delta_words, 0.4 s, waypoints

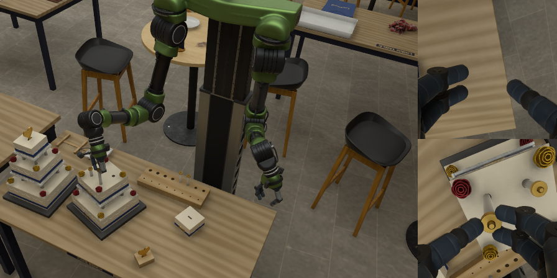R -369 1249 1188, -7 100 4, -55 -7 84, 9, tips 0 -12 143, 12 16 146, -12 12 145. L 335 1261 1079, 0 100 0, 74 0 -68, 38, tips 0 28 145, 12 -27 146, -12 -27 147. Base. Camera 2293, 5 66 75, 100 -7 0

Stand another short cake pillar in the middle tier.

R down 4 tipaway 0 close 9t500517492i500480491m500487495 L right 0 open 1t500500500i500500500m500500500
